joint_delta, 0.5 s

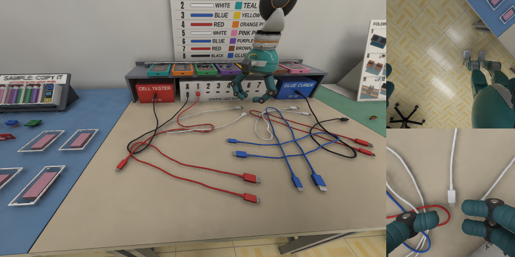R joints 62 104 -85 117 91 -56 28, 306 -464 59, 0 0 -100, 100 -1 0, 22, tips 0 -20 129, 12 19 131, -12 19 131. L joints -2 145 30 86 -36 101 -69, 346 331 490, 0 0 -100, 0 -100 0, 126, tips 0 75 145, 12 -74 147, -12 -74 147. Torso joints 485. Base. Head -46 39. Camera 168 -61 253, 54 -56 -63, -72 -70 0

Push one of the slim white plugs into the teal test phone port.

R489485495493486513511501t500500500m500499500 L499501500500500500500500 B500500500 E501500
